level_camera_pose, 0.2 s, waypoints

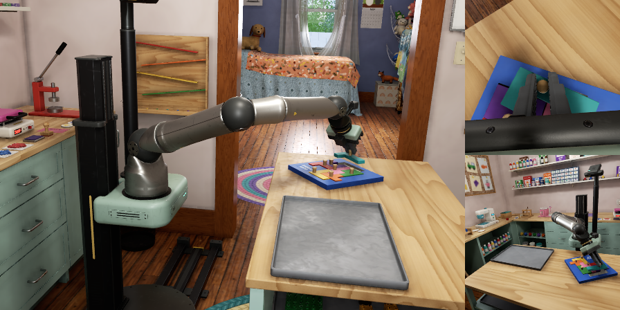R 430 444 1640, 42 76 50, 76 0 -65, 13. Base. Camera 524, 1 28 96, 100 -3 0
R608611660542576550576500435013 B500500500

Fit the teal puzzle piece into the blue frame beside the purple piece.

R608611661540576552579500439000
